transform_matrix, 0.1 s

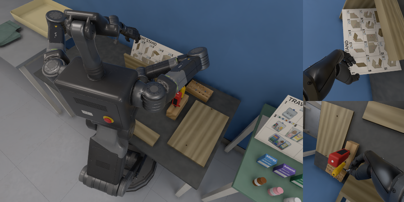R 293 -230 205, 67 -64 -37, -49 -2 -87, 0, tips 16 41 124, 23 53 125, 6 53 125, -10 42 59, -22 41 53. L 588 113 272, 46 22 -86, -28 95 9, 34, tips 15 -22 124, 21 -72 126, 4 -71 125, -13 -72 122, -28 -74 109. Base. Camera -371 -337 1050, 54 17 -83, 31 -95 0
right matrix: -0.553 -0.489 0.674 0.293 -0.767 -0.017 -0.642 -0.230 0.325 -0.872 -0.366 0.205; gripper: 0.000; thumb: 0.016 0.041 0.124; index: 0.023 0.053 0.125; middle: 0.006 0.053 0.125; ring: -0.010 0.042 0.059; little: -0.022 0.041 0.053
left matrix: -0.842 -0.283 0.459 0.588 -0.201 0.955 0.220 0.113 -0.500 0.092 -0.861 0.272; gripper: 0.034; thumb: 0.015 -0.022 0.124; index: 0.021 -0.072 0.126; middle: 0.004 -0.071 0.125; ring: -0.013 -0.072 0.122; little: -0.028 -0.074 0.109
base: 0.000 0.000 0.000

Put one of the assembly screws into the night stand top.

right matrix: -0.495 -0.372 0.785 0.285 -0.847 0.005 -0.532 -0.219 0.194 -0.928 -0.317 0.167; thumb: 0.016 0.045 0.123; index: 0.023 0.050 0.124; middle: 0.006 0.052 0.124; ring: -0.011 0.043 0.059; little: -0.021 0.041 0.053
left matrix: -0.842 -0.283 0.459 0.588 -0.201 0.955 0.221 0.113 -0.501 0.094 -0.861 0.272; gripper: 0.035
